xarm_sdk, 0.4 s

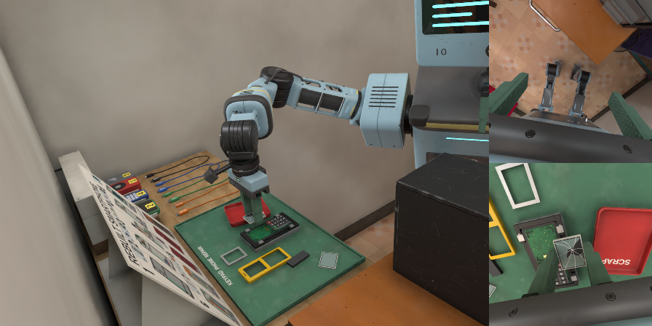R 525 -478 900, 1 1 -100, -50 -87 -1, 34. L 364 40 1093, 0 0 -100, 0 -100 0, 110. Base. Camera 1171 -60 1427, -75 -49 -45, -47 87 -15
right.set_servo_cartesian([525.4, -477.9, 900.4, -179.2, -0.2, -30.0])
right.set_gripper_position(266)
left.set_servo_cartesian([363.8, 40.1, 1092.5, 179.9, 0.0, 0.1])
left.set_gripper_position(850)
base.move(0.0, 0.0, 0.0)

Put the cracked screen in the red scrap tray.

right.set_servo_cartesian([470.9, -532.2, 890.4, -179.3, -0.1, -29.9])
right.set_gripper_position(247)
left.set_servo_cartesian([363.6, 39.7, 1092.6, 179.9, 0.0, 0.1])
